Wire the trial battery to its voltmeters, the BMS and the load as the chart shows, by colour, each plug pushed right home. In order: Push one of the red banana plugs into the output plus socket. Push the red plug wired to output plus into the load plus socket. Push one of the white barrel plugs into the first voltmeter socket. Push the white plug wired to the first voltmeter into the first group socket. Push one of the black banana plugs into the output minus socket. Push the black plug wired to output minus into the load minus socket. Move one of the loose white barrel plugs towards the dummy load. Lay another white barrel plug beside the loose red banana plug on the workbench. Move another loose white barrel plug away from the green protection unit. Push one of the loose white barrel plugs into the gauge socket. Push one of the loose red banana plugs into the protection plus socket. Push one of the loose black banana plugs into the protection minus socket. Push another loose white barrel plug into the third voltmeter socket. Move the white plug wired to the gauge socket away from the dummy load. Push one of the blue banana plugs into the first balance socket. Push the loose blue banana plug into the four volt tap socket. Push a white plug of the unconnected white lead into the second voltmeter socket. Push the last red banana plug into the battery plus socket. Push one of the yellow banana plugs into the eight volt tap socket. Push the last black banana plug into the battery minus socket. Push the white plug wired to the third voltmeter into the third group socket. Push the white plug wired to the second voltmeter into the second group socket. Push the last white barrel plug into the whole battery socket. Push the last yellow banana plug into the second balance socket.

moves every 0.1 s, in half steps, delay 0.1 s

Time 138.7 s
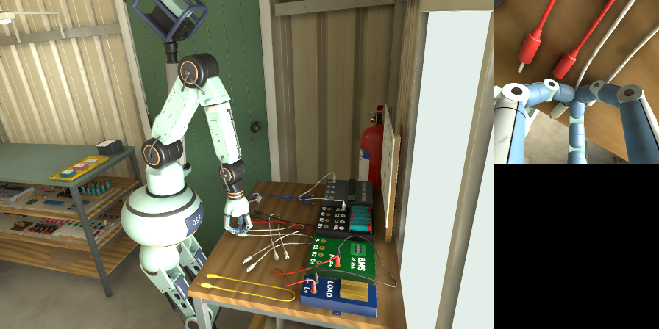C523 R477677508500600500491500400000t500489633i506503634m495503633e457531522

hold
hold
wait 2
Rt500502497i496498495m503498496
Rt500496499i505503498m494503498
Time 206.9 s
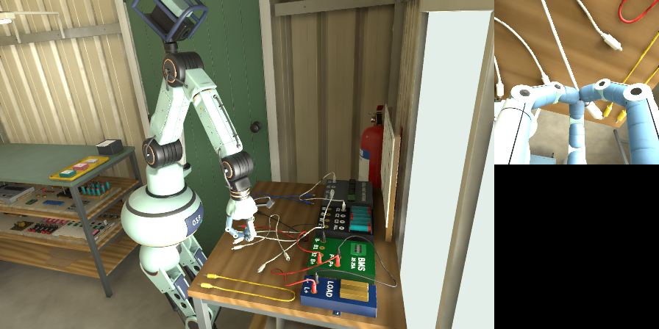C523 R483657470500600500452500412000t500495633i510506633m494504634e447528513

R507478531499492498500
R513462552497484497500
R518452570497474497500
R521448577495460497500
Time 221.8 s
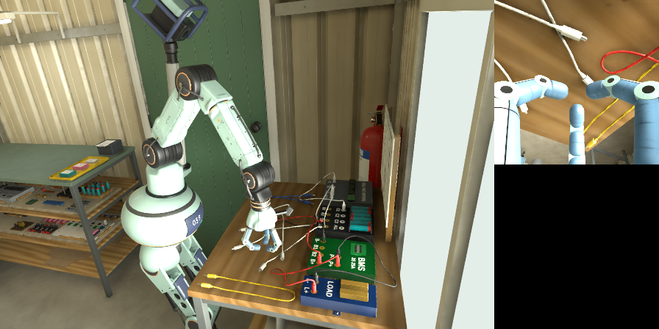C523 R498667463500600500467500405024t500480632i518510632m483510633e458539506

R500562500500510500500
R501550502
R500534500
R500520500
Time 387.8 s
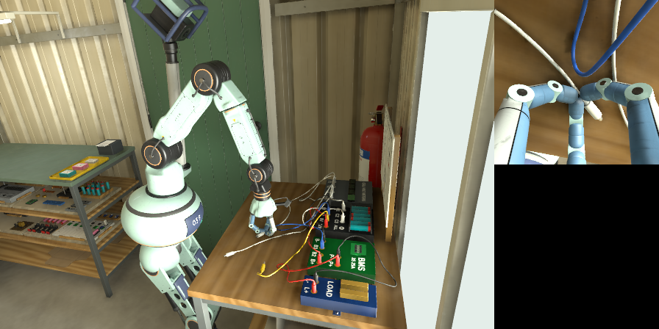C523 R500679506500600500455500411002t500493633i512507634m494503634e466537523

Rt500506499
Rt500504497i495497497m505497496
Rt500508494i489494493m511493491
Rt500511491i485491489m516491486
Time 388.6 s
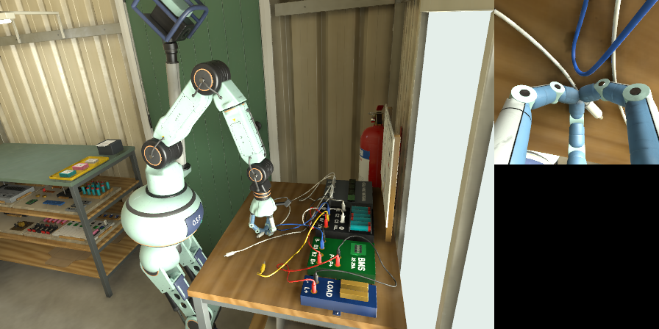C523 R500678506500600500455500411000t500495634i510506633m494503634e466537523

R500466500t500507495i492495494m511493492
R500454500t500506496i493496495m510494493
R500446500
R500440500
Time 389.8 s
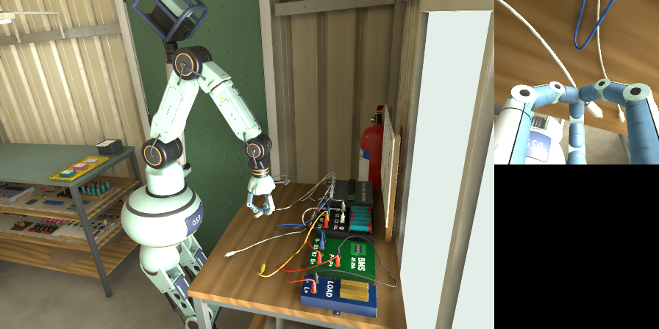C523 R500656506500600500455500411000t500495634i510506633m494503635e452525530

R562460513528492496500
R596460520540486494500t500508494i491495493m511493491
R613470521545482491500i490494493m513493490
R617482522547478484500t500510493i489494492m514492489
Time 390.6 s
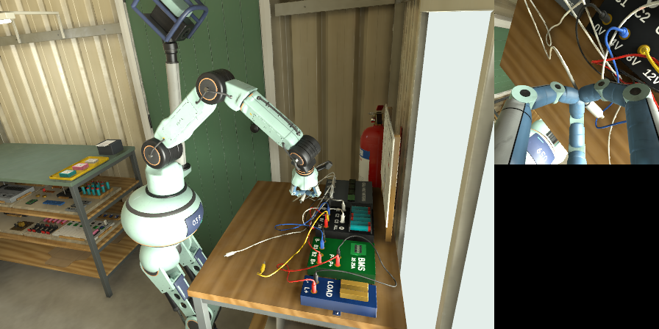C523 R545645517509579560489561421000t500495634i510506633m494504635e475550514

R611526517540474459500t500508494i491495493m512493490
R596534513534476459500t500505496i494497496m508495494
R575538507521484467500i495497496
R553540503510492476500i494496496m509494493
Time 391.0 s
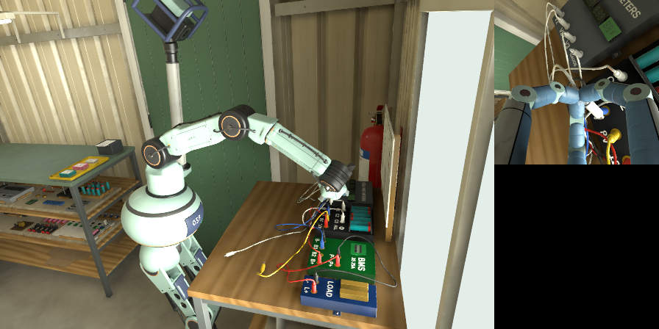C523 R566651520514560579521576438000t500495634i510506633m494504635e487578508

R532532503504496486500t500506495i493496495m510494492
R517524501500498494500t500507495i492496495m511494492
Ri491495494m511493491
hold
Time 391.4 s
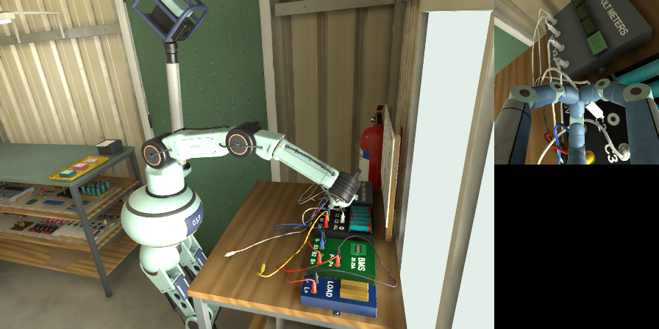C523 R571656520516558580527575440000t500495634i510506633m494504635e489588508

R500502500500502500500i493496495m510494492
hold
hold
R506510492
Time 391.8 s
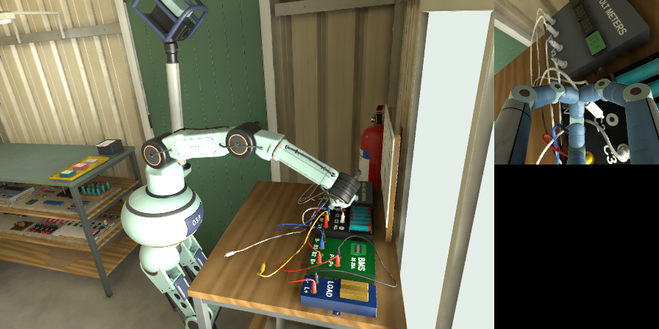C523 R571656520516558580527575440000t500495634i510506633m494504635e489587508

R513520486
R510520491
R501514498
R497510503
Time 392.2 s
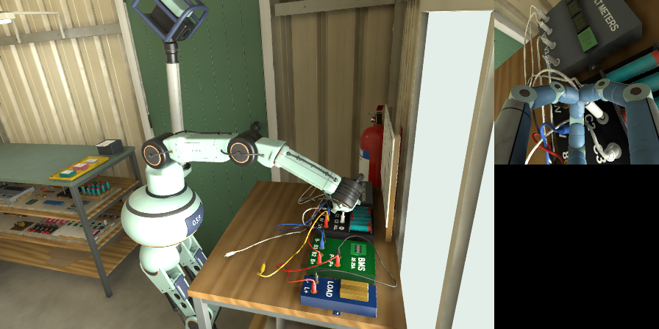C523 R573659518516558580527575440000t500495634i510506633m494504635e490594507

R497510503
R499510502
R498508501
R498504494i492496495m511494492
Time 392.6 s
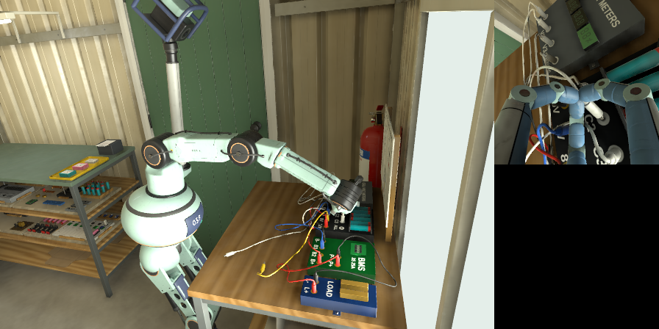C523 R572661519516558580527575440000t500495634i510505633m494503635e490594507

R500500485498500501500t500508494i491495493m512493490
R498500480486500502500t500509493i489494492m513492489
R498500480473500506500t500508494i491496494m512494491
R497502482465500508500t500508495i492497495m511495492
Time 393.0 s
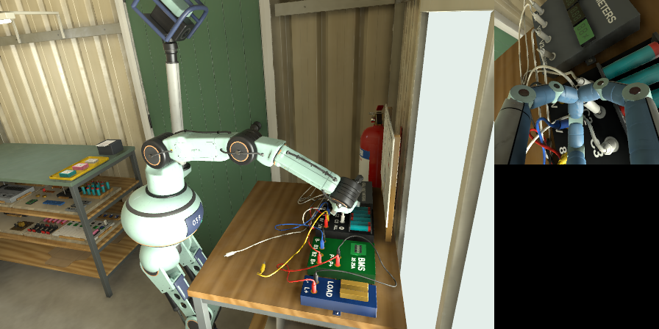C523 R572661516515566574526569433000t500494634i510504633m494502634e490591507

R497506484463500509500
R499508488461500509500t500506496i494499496m509496494
R500510492461500509500
R501510498461500509500i494500497
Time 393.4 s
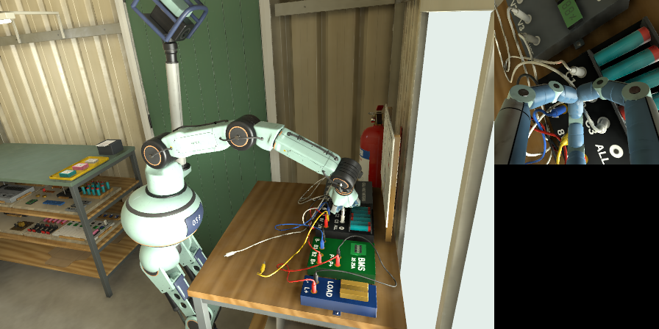C523 R572661513511582555523552418000t500493634i511503632m494502634e490582511

R501510502461500509500t500507496i493500497
R500510500461500509500i492499496m510496493
R500512500461500509500t500508496i491499496m511496493
R500512500465500508500t500509495i491499496m512496492
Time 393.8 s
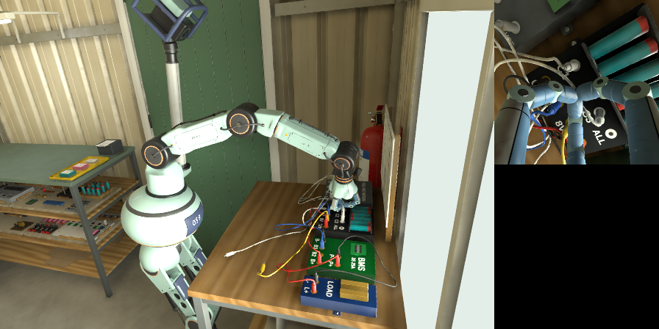C523 R572662513506595531520529406001t500493634i511502632m494501634e490574519

R500512500471500507500t500509494i490499495m512495491
R501514496483500505500t500510494i489498495m513495491
R502518493i489498494m514494490
R500522492t500510493i488497494m515494489
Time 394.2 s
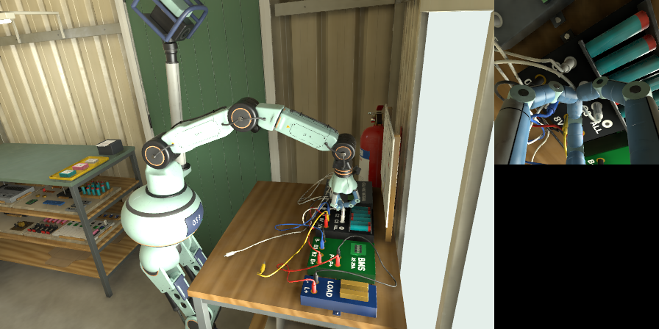C523 R572662513503599514520513403000t500494634i511502631m493501634e491571525

R500526494t500511493i488497493
R501524496t500511492i487497493m516493488
R501524498t500512492i487497493
Ri486496492m517493487
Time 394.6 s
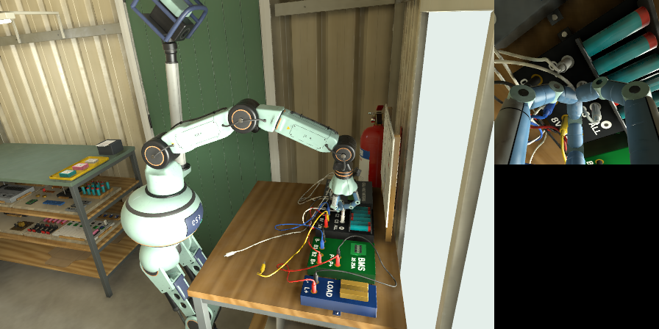C523 R572663512503599514520513403000t500494633i510502631m493501633e491572525

Rm518493487
Rt500512492
hold
R501522498
R501516498t500506494i491498495m511496491
R501510498t500495499i500503500m499503497
R501506498t500487500i507507502m491508499
R501498498t500486501i508508503m489510500
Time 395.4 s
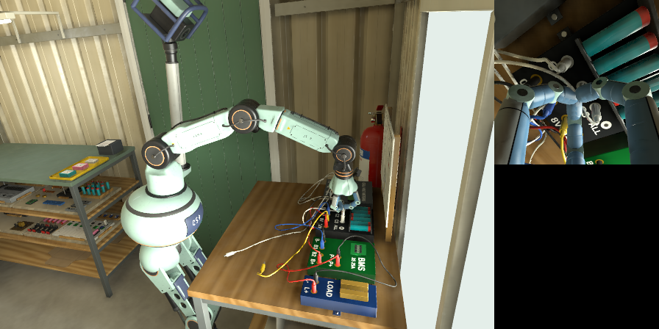C523 R572664512502599514519513403003t500492631i511502629m492501632e492572525

R499494498t500488501i507509504m491509501
R499488498t500493500i503504501m493506501
R496478499t500496500i500501500m496504501
R486464496499502498500
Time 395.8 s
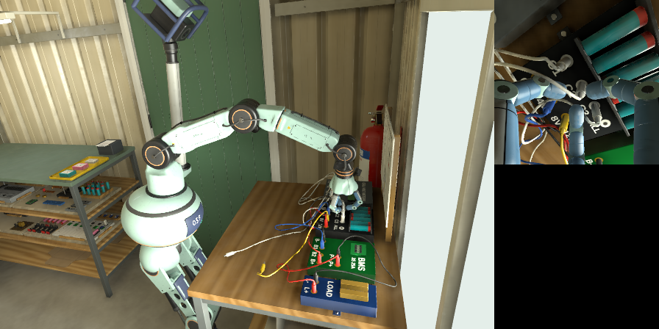C523 R572662512502599514519513403026t500478632i518511633m482510632e491572525

R457450488499506502500t500500501m501499501
R427442478500510506500t500503500m502498500
R406450469500516508500t500504500
R392462465498522509500m502499500
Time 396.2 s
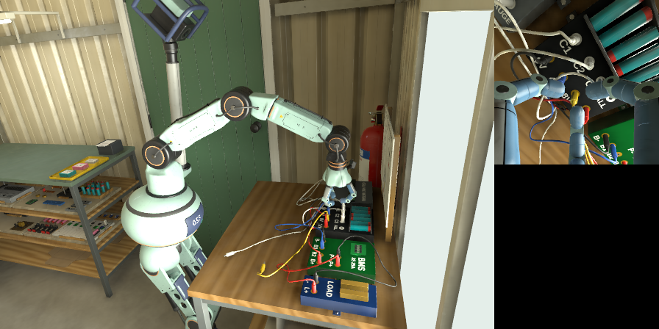C523 R560651508502599513513513402027t500478633i517510632m481511633e481553524

R386474467498526509500m501499500
R383482466498528509500
R383488466496528507500
R383492464496530507500
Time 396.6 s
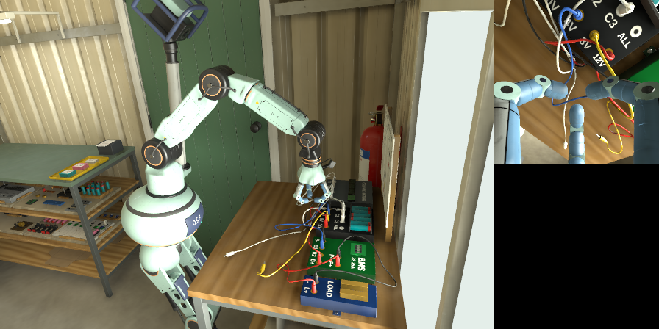C523 R536645500499599512493512401024t500480633i517510632m483510633e466536523

R383496464495530506500
R383502466495532506500
R383504466495534506500
R383506464493536504500
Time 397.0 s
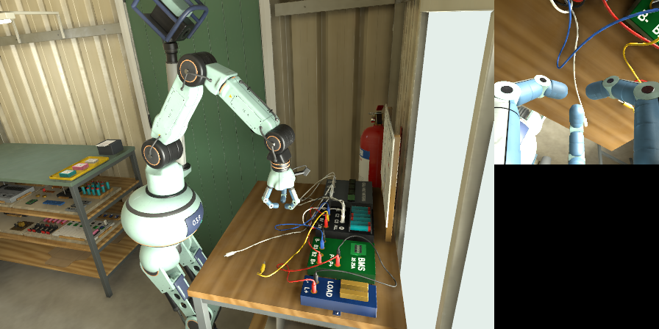C523 R510645492499600509469508405024t500480633i517510632m483510633e452527523

R383510464492538502500
R386514467492538502500
R395518470492538502500
R413520474492534502500
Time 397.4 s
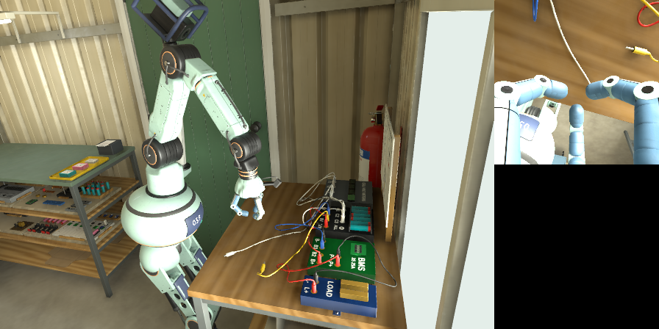C523 R488647485500600505446504416024t500480633i517510632m483510633e443522524

R442520482495524504500
R468518491497516503500
R486512496
hold
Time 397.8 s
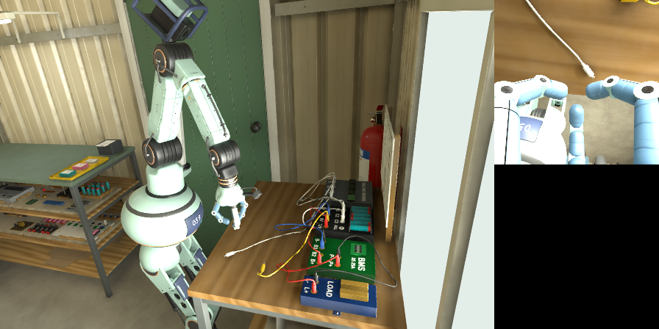C523 R474651481500600501431501428024t500480633i517510632m483510633e438521522

R500502500498500501500
hold
hold
R502516499
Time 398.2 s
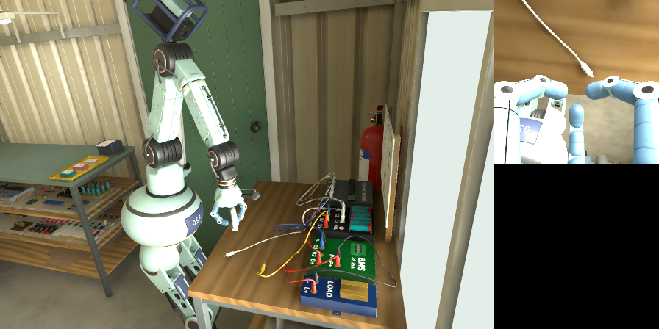C523 R473652481500600500430500428024t500480633i517510632m483510633e439521522

R502538499500502500500
R503560497500504500500
R503574497500504500500
R504576499
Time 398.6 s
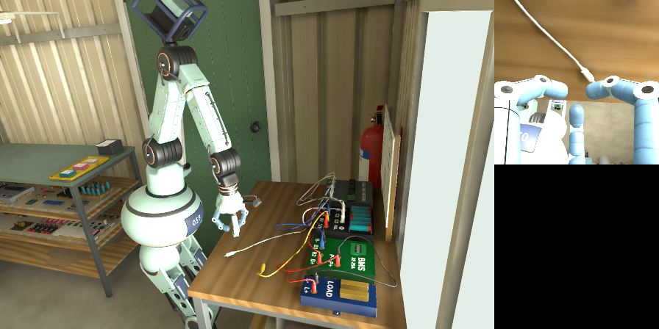C523 R474659480500600500429500429024t500480633i517510632m483510633e443524518

R502568499500502500500
R500554500
R500544500
R500530500
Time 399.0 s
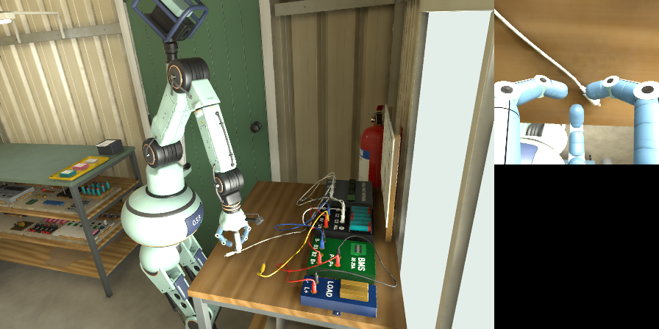C523 R474674480499600501428500430024t500480633i517510632m483510633e451533509

R500518500
hold
hold
hold
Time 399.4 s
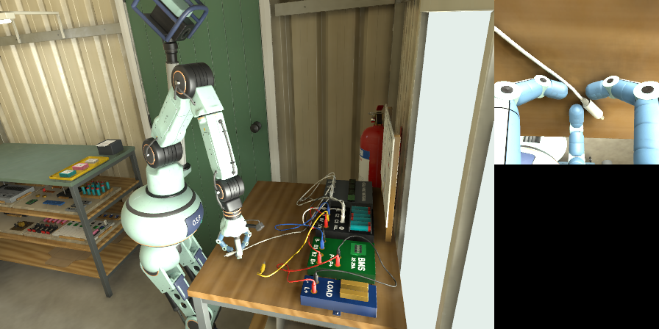C523 R474679480500600501428500430024t500480633i517510632m483510633e454536506

Rt500505500i496497500m504498500
hold
Rt500504500i496498500m504498500
Rt500504500i496498500m504497500
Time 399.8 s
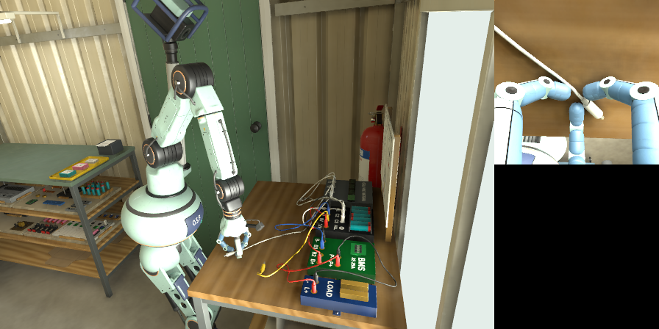C523 R474679480500600500428500430015t500485633i514508632m486508633e454536506

Rt500504500i496498500m504497500
Rt500504500i496497500m505497500
Rt500505500i496497500m505498500
Rt500505500i496497500m505498500
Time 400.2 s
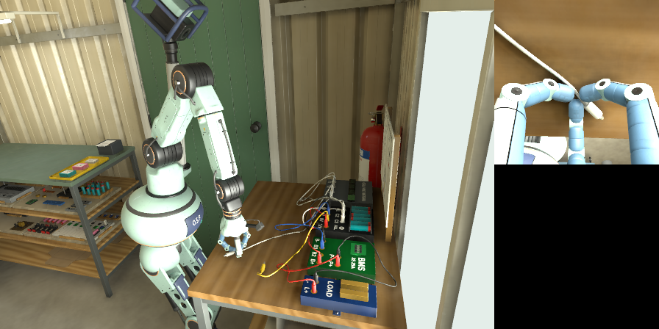C523 R474679480500600500428500430006t500489633i510506633m491505633e454536506

Rt500505500i500500499m505497500
Rt500506499i500500499m506497499
Rt500506499m506497499
Rt500507499m506497499
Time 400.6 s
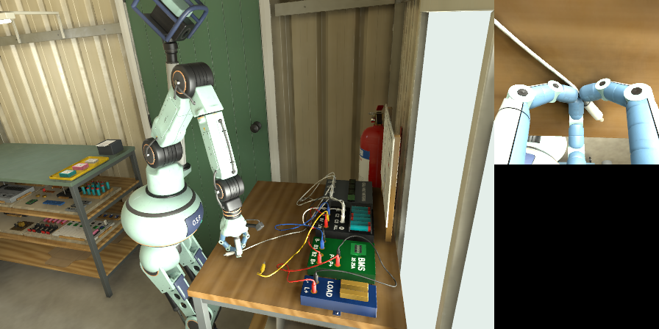C523 R474679480500600500428500430001t500494634i511507634m494503634e454536507

Rt500503497i496497497m504498496
Rt500507494i490494494m510494492
Rt500511491i486491489m515491487
Rt500512491i485491489m516490486
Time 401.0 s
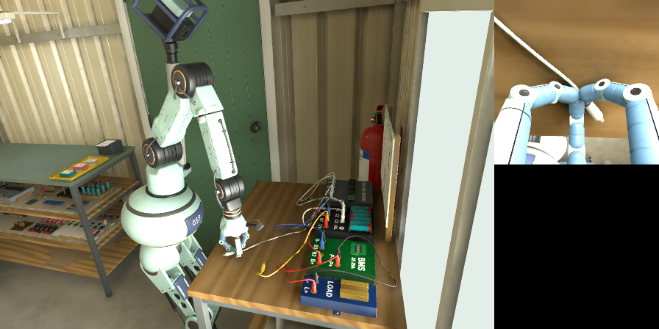C523 R474679480500600500428500430000t500495633i509506633m494503634e454536507

R500498500
R500494500t500511492i488493491m515492488
R500484500t500508495i492495494m511494492
R500472500t500507495i493496495m509495493
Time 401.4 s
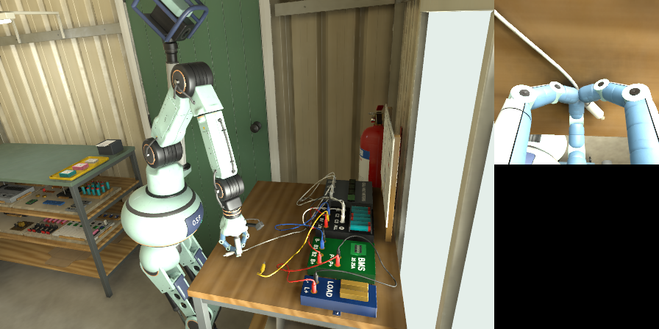C523 R474678480500600500428500430000t500495634i509506633m494503634e453535507

R500458500
R500448500
R500442500
R500442500500500500500
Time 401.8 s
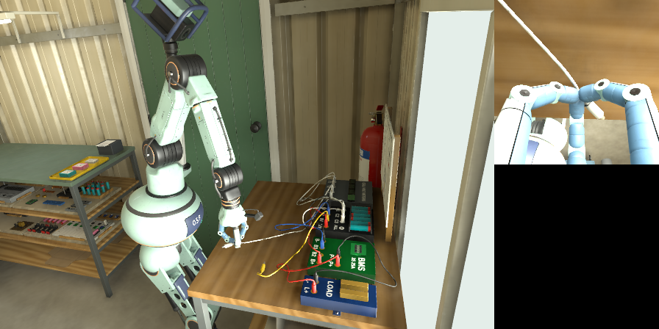C523 R474668480500600500428500430000t500495634i509506633m494504634e449530512

R500448500
R500458500
R500474500
hold
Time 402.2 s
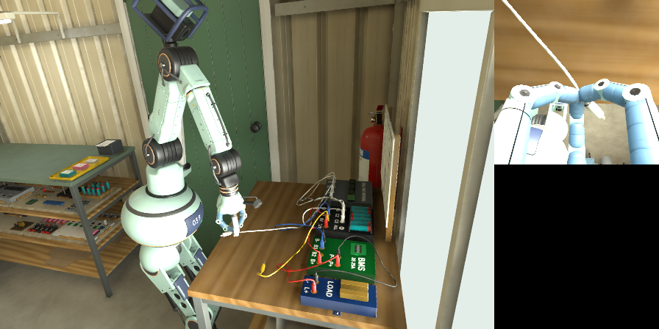C523 R474657480500600500428500430000t500495634i509506633m494503634e442523519

R501498498
hold
R500500500
hold
R508496500498498499500
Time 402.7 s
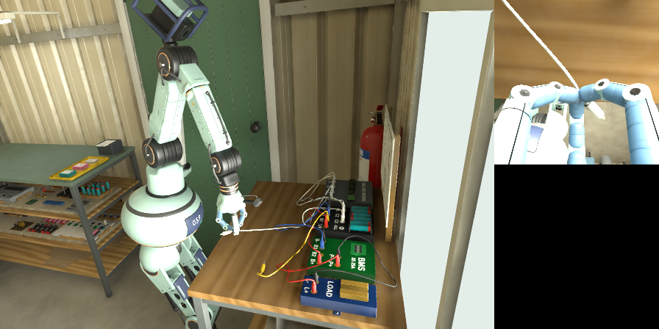C523 R474656480500600500428500430000t500495634i509506633m494504634e442523519

R522486496496496495500
R542474494496494493500
R562462492495492489500
R576456490496490487500
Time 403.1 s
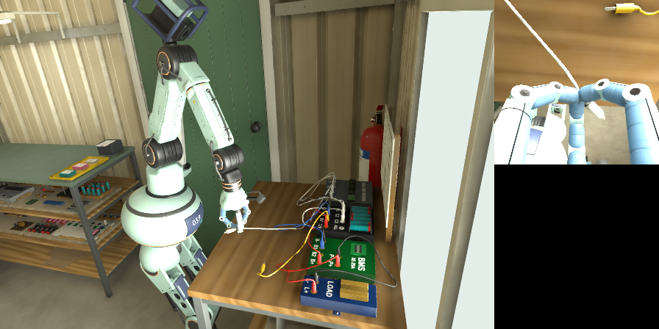C523 R481652479504600497431501428000t500495634i509506633m494504634e441522522

R585454492502490487500
R586456493509490487500i492495494m510494492
R587458497515490487500t500508494i491494493m511493491
R588460503519488486500t500509493i489494492m513493489
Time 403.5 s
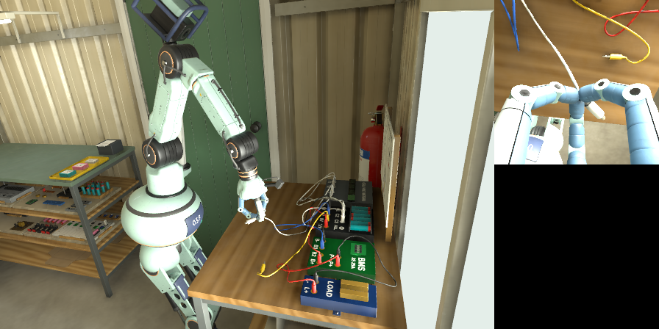C523 R498643478512599499436508424000t500495634i509506633m494503634e443522522

R588464507523486485500t500510492i488493491m514492488
R589466511526484482500t500511492i487492490m515491487
R590470515528482481500t500512491i486492489m516490486
R591474519529478479500
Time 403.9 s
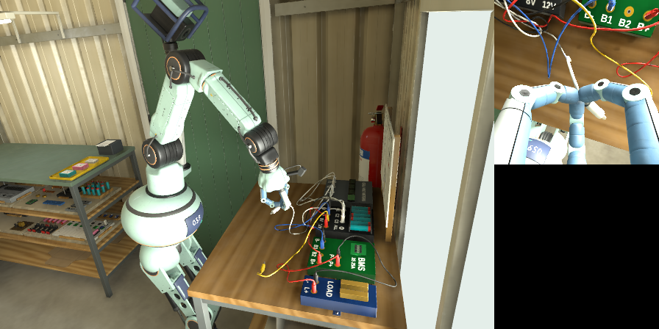C523 R517635480522596517446526420000t500495634i509505633m494503634e449527518

R590482523531476478500
R591488525534476475500
R590494528536474473500
R590504528535472469500
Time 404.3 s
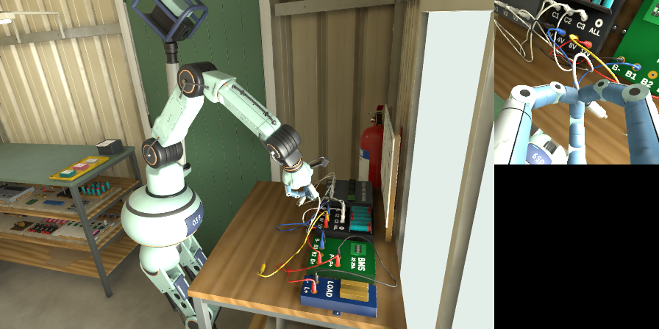C523 R540629486531583546469555422000t500495634i509505633m494504634e462542507

R590520530536470466500
R580538531536470466500
R568560532535472469500
R555574530528478475500
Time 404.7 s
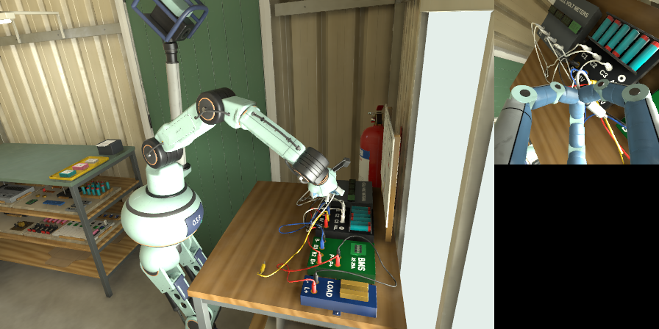C523 R556633493534564570497574433000t500495634i509505633m494504634e472559500

R538578522518486482500
R524572518511492488500
R517558514505496496500t500510492i488493491m514491488
R511542509502498499500t500507495i492495495m511494492
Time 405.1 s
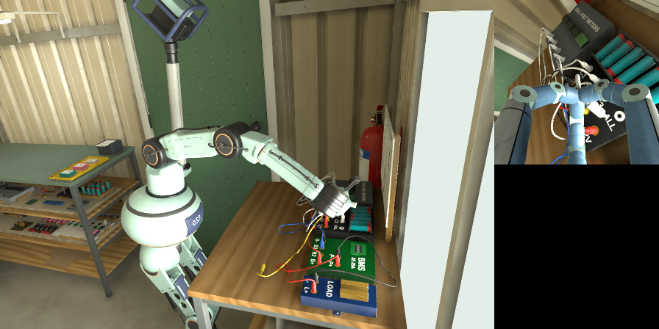C523 R566649499531547582517583446000t500495634i509505633m494504634e482588496

R506530507t500506495i493496495m509494493
R503516503
Ri493496495
hold
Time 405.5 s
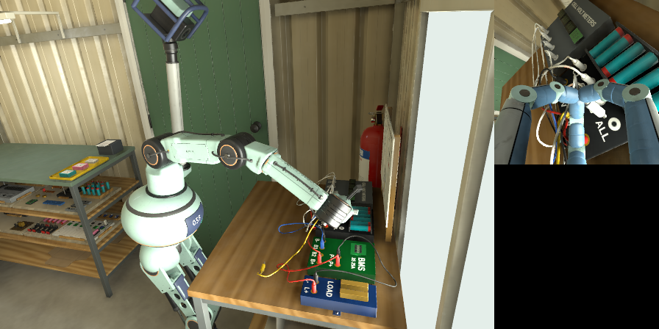C523 R567655501530547583517583447000t500495634i509505633m494503635e483592496

hold
R499512488
R498520480
R499520488
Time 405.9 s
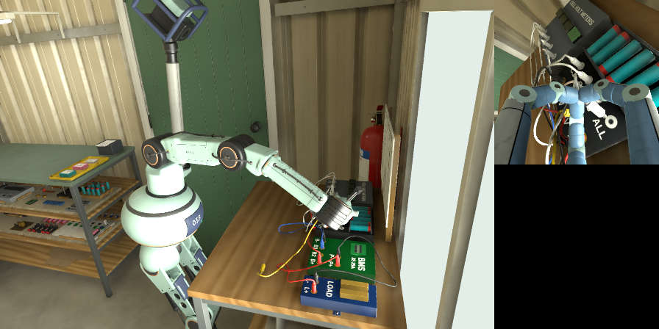C523 R567657499530547583517583447000t500495634i509505633m494503635e483596495

R498514499
R497512503
R499510502
R499510502
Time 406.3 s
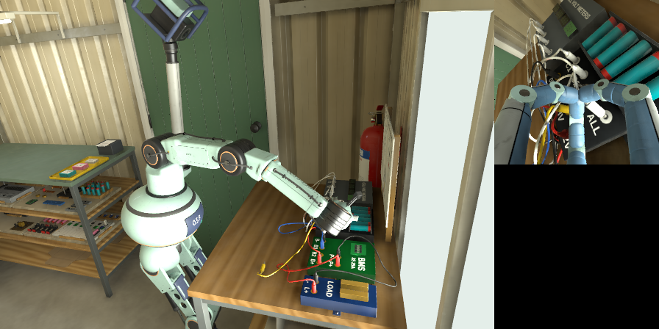C523 R566659499530547583517583447000t500494634i509505633m494503635e483597495

R499508502
R499504496t500508495i492496495m510495492
R499502488498500501500t500509494i491495494m512494491
R497500484485500505500
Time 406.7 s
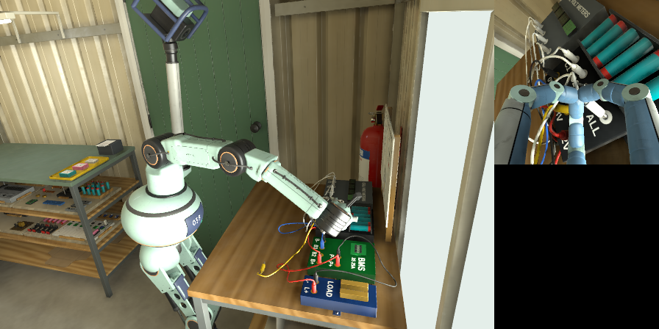C523 R566660498530548583517583446000t500494634i509504633m494503635e483598495

R497502482472500510500t500506496i494498496m508496494
R497504484467500514500
R499506488465500515500t500507495i493498495m509496493
R499508490463500515500t500507496i494499496m508497494
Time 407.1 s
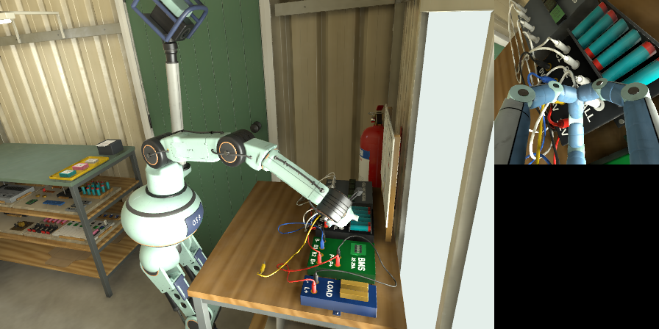C523 R566660495526567569511569429000t500493634i510503633m494502634e483587498

R500510494465500515500
R499512498465500515500
R501512502463500515500t500508496i493499496m508496494
R501512502463500515500i492498496m509496494
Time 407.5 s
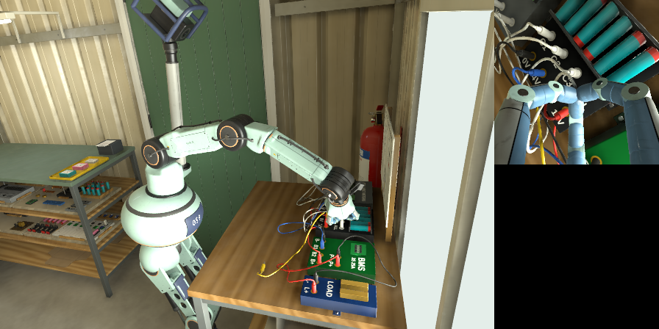C523 R566660494520583552506552415000t500493634i510503632m494502634e484579503

R501514504465500515500t500509495i492498495m510495492
R501514504465500515500i491497495
R501510502465498515500t500509494i490496494m511494491
R501508502468500512500m512493491
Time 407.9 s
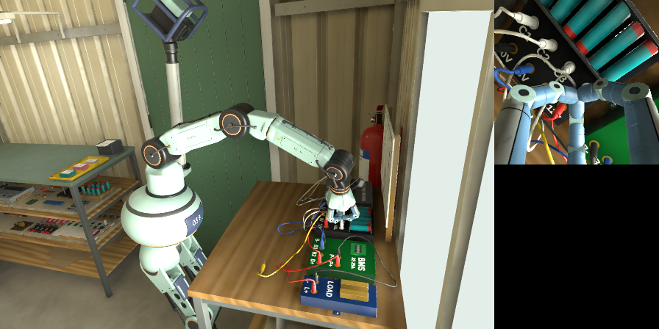C523 R566661493510596525501525403000t500494633i510504632m495503634e486571512

R501510502474500510500t500510494i489495493m512493490
R502514499485500506500t500510493i488495492m513493489
R501516498t500511493m514492489
R501520498499500502500t500511492i487494491m514492488
